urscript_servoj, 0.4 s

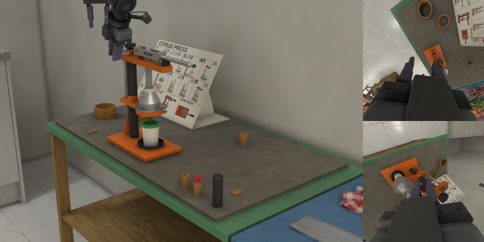R joints 83 33 -107 127 -45 -24 -5, 339 13 1123, 13 49 -86, 2 87 50, 16. L joints 118 44 -129 121 -64 7 -146, 415 244 1182, 0 0 -100, 80 -60 0, 47. Torso joints 642. Base. Camera -472 -1411 1467, 57 75 -33, 80 -60 -1
servoj([1.4465, 0.5738, -1.8679, 2.2159, -0.7792, -0.4157, -0.0916]) # right
rq_move(211) # right
servoj([2.0519, 0.7762, -2.2528, 2.1038, -1.1228, 0.1267, -2.5414]) # left
rq_move(128) # left
set_torso([0.642])
set_base([0.000, 0.000, 0.0000])

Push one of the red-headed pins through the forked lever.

servoj([1.4565, 0.5715, -1.8540, 2.1832, -0.7808, -0.3702, -0.1196]) # right
rq_move(255) # right
set_base([0.000, 0.000, 0.0001])
